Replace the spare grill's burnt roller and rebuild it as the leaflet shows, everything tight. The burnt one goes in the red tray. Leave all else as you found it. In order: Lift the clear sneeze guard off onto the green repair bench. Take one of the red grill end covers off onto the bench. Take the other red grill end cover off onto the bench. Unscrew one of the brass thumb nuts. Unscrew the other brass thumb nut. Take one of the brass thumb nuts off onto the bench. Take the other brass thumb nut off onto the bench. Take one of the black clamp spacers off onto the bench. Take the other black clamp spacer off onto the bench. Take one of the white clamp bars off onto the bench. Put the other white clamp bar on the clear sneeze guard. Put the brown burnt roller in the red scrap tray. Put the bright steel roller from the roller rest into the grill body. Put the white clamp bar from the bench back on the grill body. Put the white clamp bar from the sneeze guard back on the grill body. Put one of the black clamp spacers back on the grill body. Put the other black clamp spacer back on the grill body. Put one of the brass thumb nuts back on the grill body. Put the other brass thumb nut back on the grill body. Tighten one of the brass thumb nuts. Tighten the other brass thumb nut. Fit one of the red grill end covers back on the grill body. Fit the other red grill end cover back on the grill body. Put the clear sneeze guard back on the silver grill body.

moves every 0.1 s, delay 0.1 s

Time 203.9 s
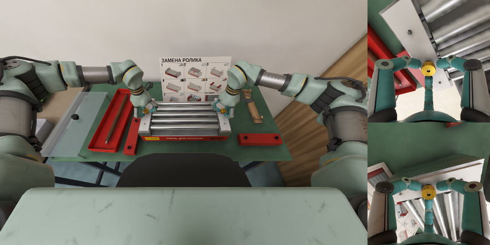C558 R557633351501600500437501423034t500475632i522512633m479512633e612565308 L454633351500600499599500517034t500525633i521487633m478488633e398553314 E500557

R500498498500423500500 L500498499501422500500
R500498498500422500500 L500499499500422500500
R499498499500422500500 L500499498500423500500
R500499499500422500500 L500499499500423500500
R500499499500423500500 L500499499500423501500
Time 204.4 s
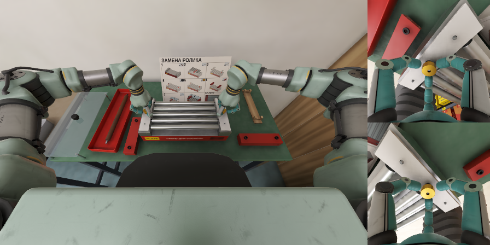C558 R556633351500600500543500410034t500475632i522512633m479512633e612558309 L454633351500600500527500596034t500525633i521487633m478488633e396559312 E500557

R500499499500423500500 L500499499500422500500
R500498499500423500500 L500498499500422500500e502522497
R500498499500422500500 L500498499500422500500
R500498499500422500500 L500499498500423500500
R500499499500423500500 L500499498500423500500
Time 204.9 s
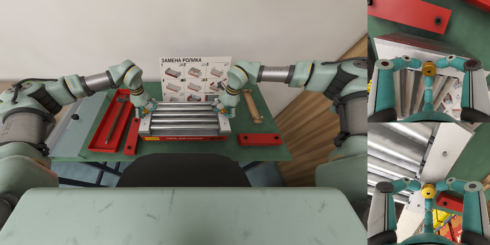C558 R556633351500600500600500499034t500475632i522512633m479512633e610552311 L454633352501600500425501566034t500525633i521487633m478488633e396567311 E500557

R500499499500423500500 L500499498500423500500
R500499499500423500500 L500499499500422500500
R500498499500422500500t500505500i496498500m504498500 L500499499500422500500t500496500i497502500m504502500
R500498499500422500500i495498500 L500499499500422500500t500495500i496503500
R500498499500430500500t500505500i495497500m504497500 L500499499500431500500t500495500i496503500m504502500
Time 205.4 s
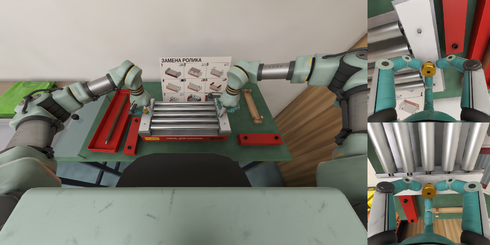C558 R556633351500600500544500590030t500477632i520512633m480512633e609546312 L454633351501600500408501460031t500523633i520488633m480488633e397576309 E500557

R500499499500472500500t500503500i495497500m504497500 L500499499500473500500t500496500i496503500m504503500
R500499498500521500500t500498500i500500499m504497500 L500499499500521500500t500497500i495503500m500501500
R501499498500557500500t500500499i497498498m502499499 L500499499500557500500t500501499i497501498m502502498
R501499498500572500500t500504497i493496495m506497495 L500499499500572500500t500497497i493504495m507504495
R500499498500576500500t500506496i489494493m508495493 L500499499500576500500t500494495i490506492m512506492
